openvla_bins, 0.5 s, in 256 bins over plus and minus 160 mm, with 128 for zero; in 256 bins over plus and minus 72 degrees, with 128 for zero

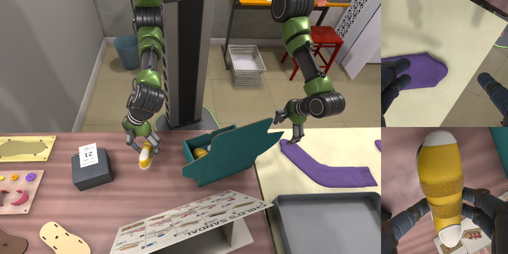R -156 85 786, 15 75 64, 97 2 -24, 32, tips 0 -25 145, 12 26 146, -12 24 146. L 372 16 881, -4 61 80, -38 -75 55, 86, tips 0 52 146, 12 -51 147, -12 -51 147. Base. Camera 795, 4 -61 -79

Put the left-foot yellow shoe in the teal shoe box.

227 102 128 129 114 109 35 128 128 128 128 128 128 128 128 128 128 128 128 128 128 128 125 128 120 128 128 135 128 128 135 128 128 128 128
